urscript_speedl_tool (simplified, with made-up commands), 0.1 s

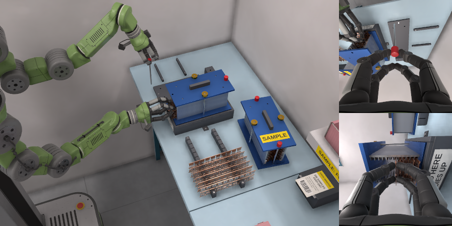R -32 1164 1037, 94 0 33, 1 100 -1, 0, tips 19 -7 145, 18 9 145, -18 8 146, -18 -7 146. L -102 1028 1195, 41 91 7, -17 0 99, 12, tips 19 12 146, 18 -16 146, -18 -6 146, -18 4 146. Base. Camera 1278, -2 76 65, 100 3 0

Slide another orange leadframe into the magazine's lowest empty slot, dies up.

right: speedl(in_tool([0.000, 0.000, 0.000, 0.00, 0.00, 0.00]), a=5)
right: rq_move(247)
right: set_thumb([0.000, -0.011, 0.000])
right: set_index([0.000, 0.015, 0.004])
right: set_middle([0.000, 0.015, 0.004])
right: set_ring([0.000, 0.000, 0.000])
left: speedl(in_tool([0.000, 0.000, 0.000, 0.00, 0.00, 0.00]), a=5)
left: rq_move(255)
left: set_thumb([0.000, 0.000, 0.000])
left: set_index([0.000, 0.000, 0.000])
left: set_middle([0.000, 0.000, 0.000])
left: set_ring([0.000, 0.000, 0.000])
set_base([0.000, 0.000, 0.00])
